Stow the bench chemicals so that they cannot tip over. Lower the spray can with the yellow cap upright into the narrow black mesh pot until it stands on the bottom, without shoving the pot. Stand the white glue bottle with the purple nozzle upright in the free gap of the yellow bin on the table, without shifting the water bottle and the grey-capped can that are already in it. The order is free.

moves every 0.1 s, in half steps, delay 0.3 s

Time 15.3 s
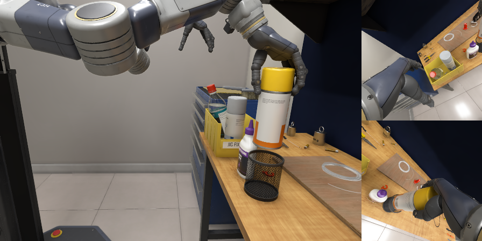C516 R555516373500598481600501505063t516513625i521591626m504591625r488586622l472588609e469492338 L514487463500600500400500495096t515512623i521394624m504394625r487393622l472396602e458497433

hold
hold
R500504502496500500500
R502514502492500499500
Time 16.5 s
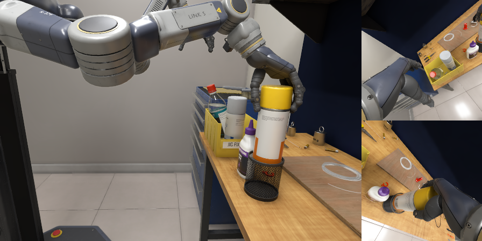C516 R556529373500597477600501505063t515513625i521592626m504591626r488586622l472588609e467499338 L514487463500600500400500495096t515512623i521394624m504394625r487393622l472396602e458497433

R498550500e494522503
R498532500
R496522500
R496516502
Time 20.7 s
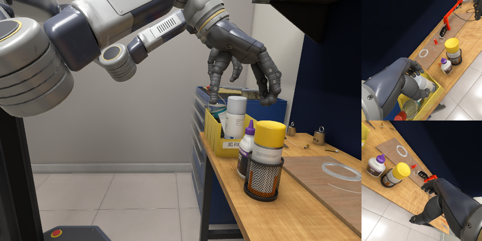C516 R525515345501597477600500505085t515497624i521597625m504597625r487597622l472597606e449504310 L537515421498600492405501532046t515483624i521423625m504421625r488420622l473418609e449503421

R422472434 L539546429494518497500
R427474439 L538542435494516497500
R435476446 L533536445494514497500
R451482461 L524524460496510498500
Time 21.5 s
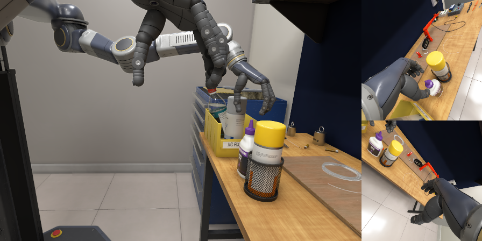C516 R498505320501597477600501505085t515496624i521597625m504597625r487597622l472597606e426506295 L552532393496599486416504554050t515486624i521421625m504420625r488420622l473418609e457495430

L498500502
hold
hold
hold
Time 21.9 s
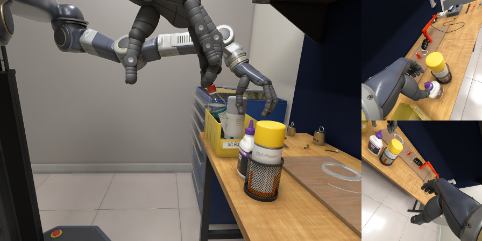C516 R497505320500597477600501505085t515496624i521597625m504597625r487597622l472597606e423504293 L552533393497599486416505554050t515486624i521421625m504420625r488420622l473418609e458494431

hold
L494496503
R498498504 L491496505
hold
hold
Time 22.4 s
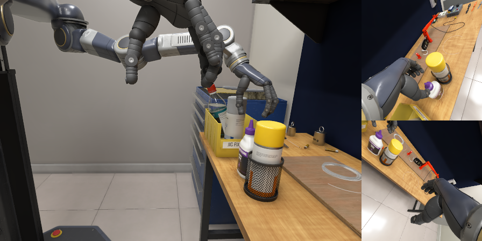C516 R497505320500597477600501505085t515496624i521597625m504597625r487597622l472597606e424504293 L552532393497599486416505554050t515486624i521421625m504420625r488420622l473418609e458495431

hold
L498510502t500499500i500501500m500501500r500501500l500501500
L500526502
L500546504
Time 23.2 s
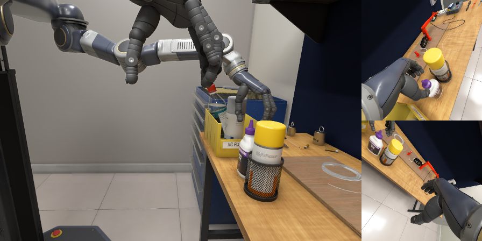C516 R497505320500597477600501505085t515496624i521597625m504597625r487597622l472597606e424504293 L552542394497599486416505554048t515485624i521421625m504421625r488421622l473419609e457498432

hold
hold
hold
Lt500496500i500504500m500504500r500504500l500505500
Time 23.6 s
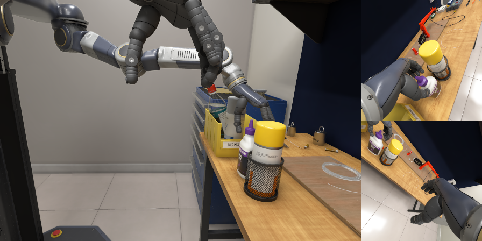C516 R497505320500597477600501505085t515496624i521597625m504597625r487597622l472597606e424504293 L552547394497599486416505554048t515485624i521421625m504421625r488421622l473419609e457500433

Lt500488500i500512500m500512500r500512500l500513500
Li500512500m500512500r500512500l500513500
Lt500489500i500512500m500512500r500512500l500512500
Lt500491500i500505500m500505500r500505500l500505500
Lt500503500i500505500m500500499r500505500l500505500
Lt501489497i500506498m500504498r500504500
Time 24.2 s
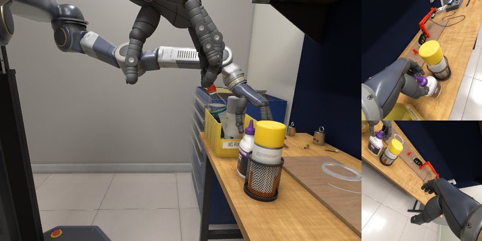C516 R497505320500597477600501505085t515496624i521597625m504597625r487597622l472597606e424504293 L552547394497599486416505554026t515474625i521433625m504433626r488433622l473432609e457500433

Lt502477492i499512496m501507497r500504500
Lt502473491m500507498
Lt502477493
Lt502478493i500513496m500509497r500502500l500502500
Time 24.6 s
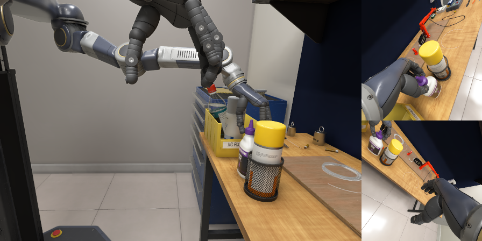C516 R497505320500597477600501505085t515496624i521597625m504597625r487597622l472597606e424504293 L552547394497599486416505554024t515474624i521436625m504434625r488438622l472437609e457500433

hold
hold
L496486504
L495468506
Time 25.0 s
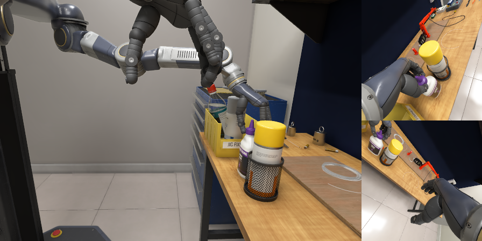C516 R497505320500597477600501505085t515496624i521597625m504597625r487597622l472597606e424504293 L552547394497599486416505554022t516471624i522435625m503434625r488441622l472439609e457500433

L499442510498498500500t501477492i499514496
L500422520498494500500t502474490i499515495m501510496
L499408532500490498500t502471488i498517494m501511496
L500400540500488500500t503469488i498518494m501512496
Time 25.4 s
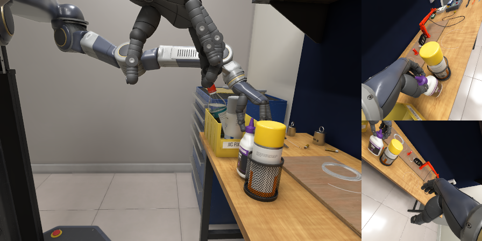C516 R497505320500597477600501505085t515496624i521597625m504597625r487597622l472597606e424504293 L552541394497599485416505554022t516472624i522436625m503434625r488441622l472439609e457499432

L502396542500488500500t503470488
L504396545500488500500i499519493e513442509
L504396545500488500500
L504396545500488500500
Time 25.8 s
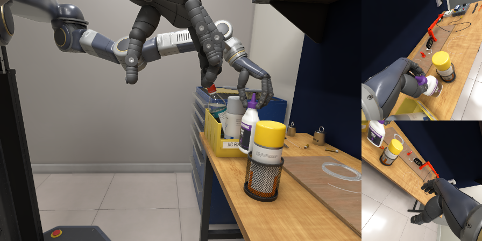C516 R497505320500597477600501505085t515496624i521597625m504597625r487597622l472597606e424504293 L553522401498599485412505547021t515471624i521435626m503434626r488441622l472439609e458492431

L503400549500486500500t502471488i500518493m501512495
L503406555500486500500
L506424569500486500500
L510444587500486500500
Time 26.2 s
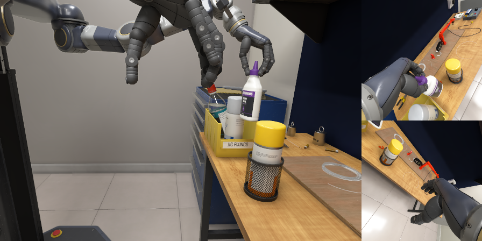C516 R497505320500597477600501505085t515496624i521597625m504597625r487597622l472597606e424504293 L555497412500599485407505537021t515471624i521435626m503434626r488441622l472439609e461479435

L513468600500486500500
L512488604500486500500
L511508595500488500500
L508522583500488498500
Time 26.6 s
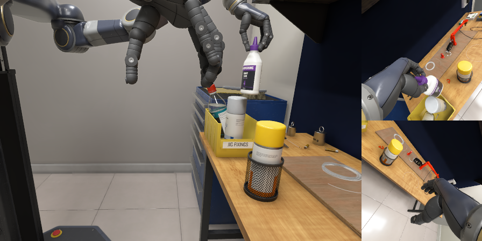C516 R497505320500597477600501505085t515496624i521597625m504597625r487597622l472597606e424504293 L558485427501599485404505528021t515471624i522436625m503434626r488441622l472439609e464470445

L505540559
L503552536500498500500
L500544520
L497528510
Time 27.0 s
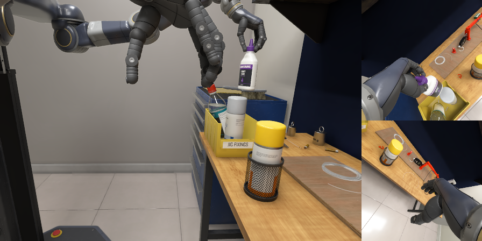C516 R497505320500597477600501505085t515496624i521597625m504597625r487597622l472597606e424504293 L561489447503599485402506519021t515471624i522436625m503434626r488441622l472439609e466475451

L496514504
L494504501
hold
L496498502
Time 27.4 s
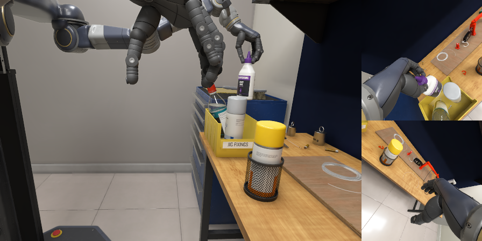C516 R497505320500597477600501505085t515496624i521597625m504597625r487597622l472597606e424504293 L562498450502599485402505519021t515471624i522436625m503434626r488441622l472439609e466480451

hold
hold
L498504498502502498500t504471489m501513495
L499512492504508498500
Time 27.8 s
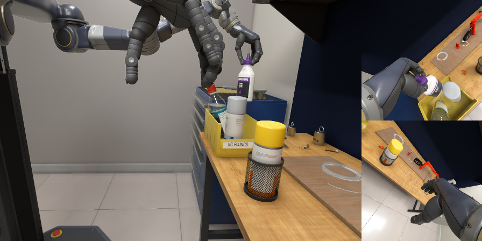C516 R497505320500597477600501505085t515496624i521597625m504597625r487597622l472597606e424504293 L562498450503599485402505519021t515471624i522436625m503434626r488441622l472439609e466481451

L499520490506512499500
L501524492506512499500
L499534492504508498500e499514494
L496542496502504498500e499522488
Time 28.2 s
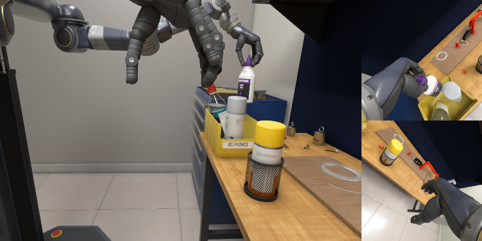C516 R497505320500597477600501505085t515496624i521597625m504597625r487597622l472597606e424504293 L562501449503599488403505524021t516471624i522436625m504434626r488441622l472439609e466482451

L496548500t503472489i498517494
L498548502
L496550502
L496552502
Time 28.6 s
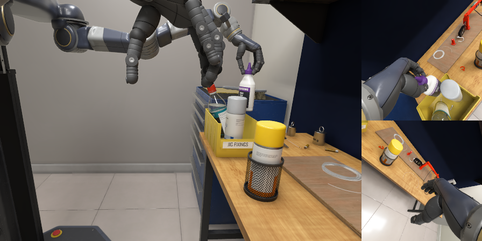C516 R497505320500597477600501505085t515496624i521597625m504597625r487597622l472597606e424504293 L563511447503600491404505528021t516471624i522436625m504434626r488441622l472439609e465487448

L496550502
L496550502
L498548502
L498544502
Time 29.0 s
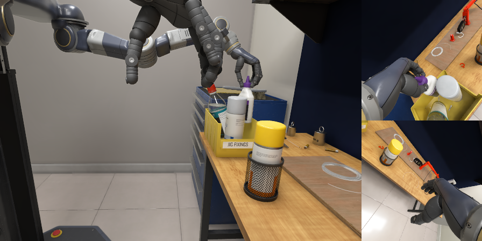C516 R497505320500597477600501505085t515496624i521597625m504597625r487597622l472597606e424504293 L563521447503600490404505528021t516471624i521436625m504434626r488441622l472439609e464495447

L496538502
L496534502
L496532502t502473490
L496532502
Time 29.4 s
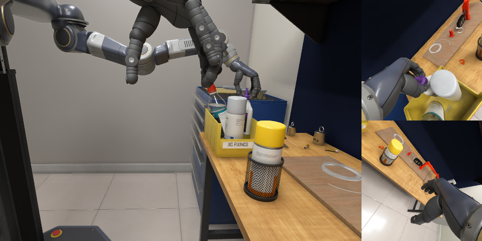C516 R497505320500597477600501505085t515496624i521597625m504597625r487597622l472597606e424504293 L563532447503600490404505528021t516471624i521436625m504434626r488441622l472439609e463500447

L498532502
L498528504
L496524504
L496518502
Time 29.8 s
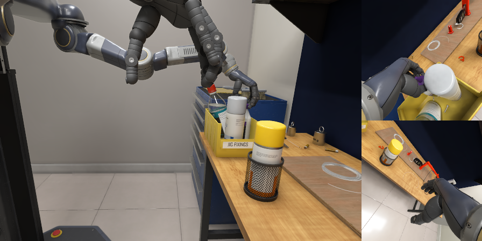C516 R497505320500597477600501505085t515496624i521597625m504597625r487597622l472597606e424504293 L563541447503599490404506528021t516471624i521436625m504434626r488441622l472439609e462504447

hold
L496502502
hold
hold
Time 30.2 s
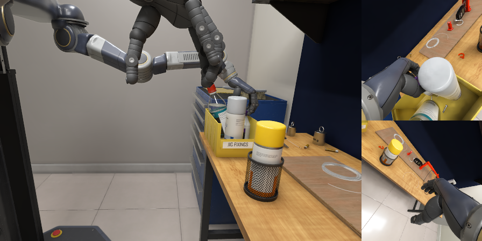C516 R497505320500597477600501505085t515496624i521597625m504597625r487597622l472597606e424504293 L563545447503599490404506528021t516471624i521436625m504434626r488441622l472439609e461506448

L498498502
hold
hold
hold
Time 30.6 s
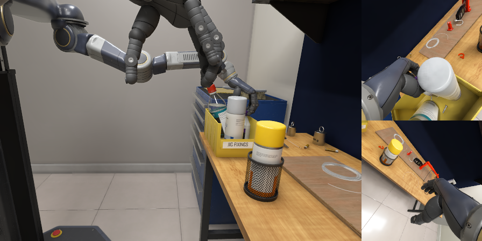C516 R497505320500597477600501505085t515496624i521597625m504597625r487597622l472597606e424504293 L563545447503600491404506528021t516471624i521436625m504434626r488441622l472439609e461506448

Lt500483495i499511497m501508497
Lt500497500i500502500m500501500
Lt500501500i500499500m500499500r500499500l500499500
Lt500502500i500497500m500497500r500497500l500497500
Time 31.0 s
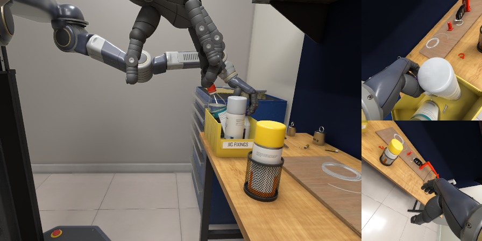C516 R497505320500597477600501505085t515496624i521597625m504597625r487597622l472597606e424504293 L563545447503600491404505528021t516471624i521436625m504434626r488441622l472439609e461506448

Lt500503499i500496499m500496499r500495500l500495500
Lt500506500i500494500m500494500r500491500l500491500
Lt500509500i500490500m500491500r500489500l499486500
Lt500507500i499493500m500494500r500490500l500488500
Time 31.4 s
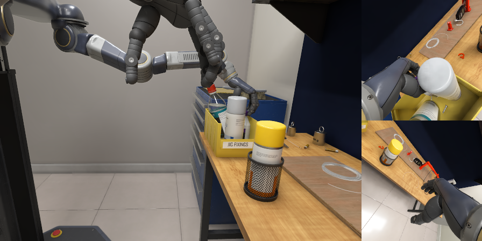C516 R497505320500597477600501505085t515496624i521597625m504597625r487597622l472597606e424504293 L563546447503600491404506528027t516474624i522432626m504431626r488439622l472437609e461506448

Lt499503500i499497500m500497500r500492500
hold
L498494502
L496480502
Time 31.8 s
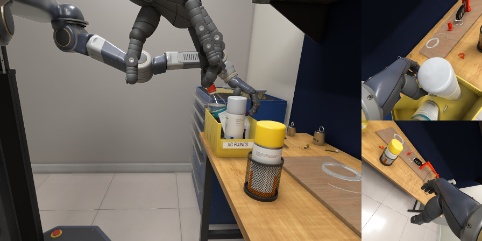C516 R497505320500597477600501505085t515496624i521597625m504597625r487597622l472597606e424504293 L563546447503600491404506528043t516482624i521424625m503424625r488428622l472423609e461506448

L496458502
L498432502
L496414502
L494408503
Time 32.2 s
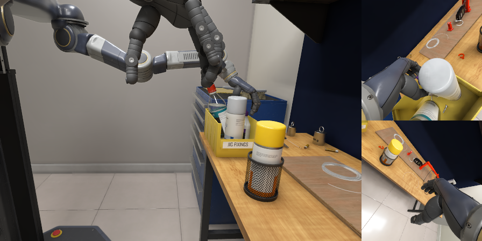C516 R497505320500597477600501505085t515496624i521597625m504597625r487597622l472597606e424504293 L563541447503600491404506528042t515482624i521425626m503424626r488425622l472422609e462504447

L481414506
L456432516
L434450520
L419460525e485520464
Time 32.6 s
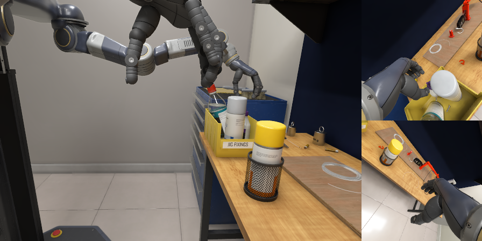C516 R497505320500597477600501505085t515496624i521597625m504597625r487597622l472597606e424504293 L562524447503600491404506528042t515482624i521425626m503424626r488424622l472422609e464496447

L423468525
L442480517
L465488511
L483494506
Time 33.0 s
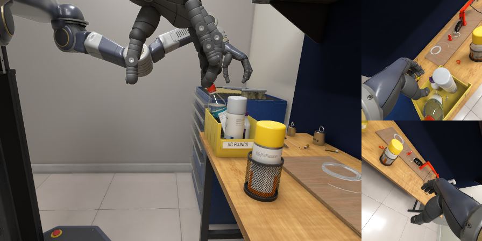C516 R497505320500597477600501505085t515496624i521597625m504597625r487597622l472597606e424504293 L548513452504599490404506528042t515482624i521425626m503424626r488424622l472422609e460501439

L492498503
hold
hold
hold
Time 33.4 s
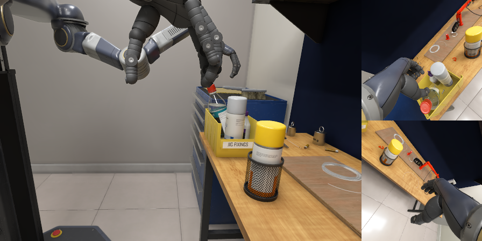C516 R497505320500597477600501505085t515496624i521597625m504597625r487597622l472597606e424504293 L541511453503599490404506528042t515482624i521425626m503424626r488424622l472422609e459502438

hold
hold
L500500502
hold
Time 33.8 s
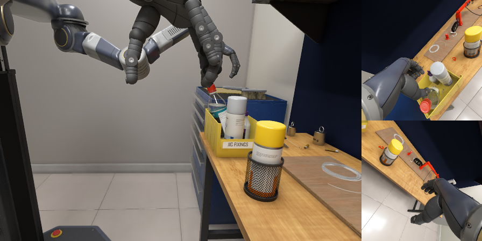C516 R497505320500597477600501505085t515496624i521597625m504597625r487597622l472597606e424504293 L541511453503600491404506528042t515482624i521425626m503424626r488424622l472422609e459502438

hold
hold
hold
hold
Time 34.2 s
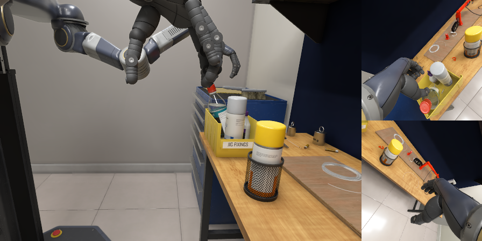C516 R497505320500597477600501505085t515496624i521597625m504597625r487597622l472597606e424504293 L541511453503600491404506528042t515482624i521425626m503424626r488424622l472422609e459502438

hold
hold
hold
hold
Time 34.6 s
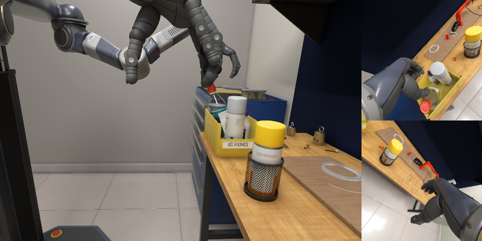C516 R497505320500597477600501505085t515496624i521597625m504597625r487597622l472597606e424504293 L541511453503600491404506528042t515482624i521425626m503424626r488424622l472422609e459502438

hold
hold
hold
hold
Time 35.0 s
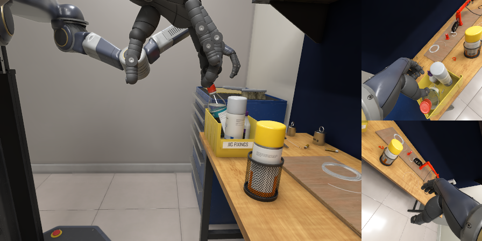C516 R497505320500597477600501505085t515496624i521597625m504597625r487597622l472597606e424504293 L541511453503600491404506528042t515482624i521425626m503424626r488424622l472422609e459502438

done
